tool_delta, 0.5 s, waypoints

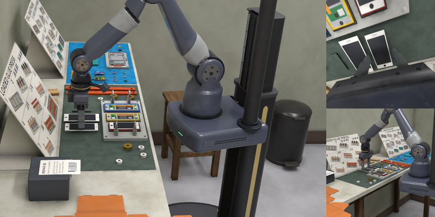R -229 864 1633, 1 100 0, 14 0 -99, 61. Base. Camera 900, 3 44 90, 100 -7 0

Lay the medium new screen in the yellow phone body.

R501500516500500500500 B500500500
